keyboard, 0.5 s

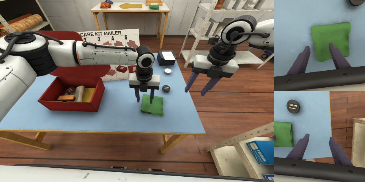R 274 363 301, 0 100 0, 96 0 -27, 62. L 43 449 307, 7 100 -1, 98 -7 -16, 58. Base. Head 3 50. Camera 489, 0 77 64, 100 0 0

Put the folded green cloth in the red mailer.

L> f22
